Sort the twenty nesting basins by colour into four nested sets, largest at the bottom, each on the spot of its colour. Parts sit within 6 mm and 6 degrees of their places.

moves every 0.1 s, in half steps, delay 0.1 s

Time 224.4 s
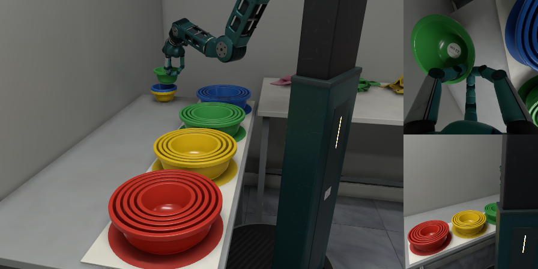C524 R467583610489597522541524412006t500482652i507504650m493504651e527548534

R545498403496512498500i492492494m509489493
R545500405496510498500i493492495m508489493
R547500405496510496500i493492495m508489493
R547500405496510496500i493492495m508489493
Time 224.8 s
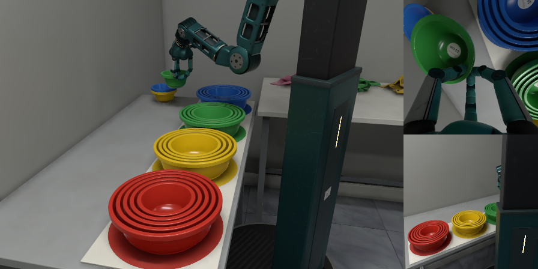C524 R476583591491597521535523409006t500482652i507504650m493504651e535552523

R545500403496510498500i494492495m508489493
R545502403496510498500i494492495m508489493
R545502403496510498500i494492495m507489493
R547502405494510498500i494492496m507489494
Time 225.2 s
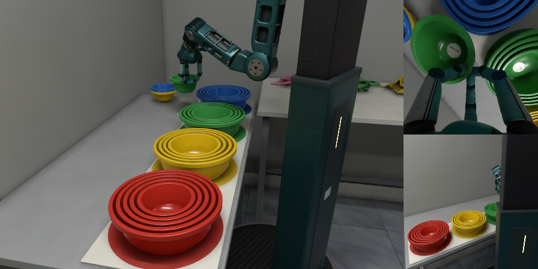C524 R488583567494598519527520406006t500482652i507504650m493504651e552554510

R547502405494508498500i494492495m507489494
R547502403496508498500i494492495m507489494
R547502405496506498500i494492495m507489494
R549502407494502498500i495492496m507489494
